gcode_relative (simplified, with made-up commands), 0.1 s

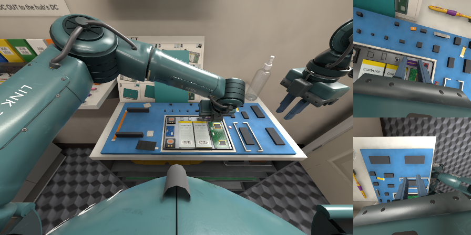R 382 -345 132, 1 -1 -100, -98 -22 -1, 21. L 461 -133 40, 50 1 -86, 0 -100 -1, 27. Base. Head 0 46. Camera 110 0 389, 70 0 -72, 0 -100 0

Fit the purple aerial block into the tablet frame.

T2 G91 G1 X0.0 Y-0.1 Z-1.7 A0.0 B0.0 C0.0 S19.0
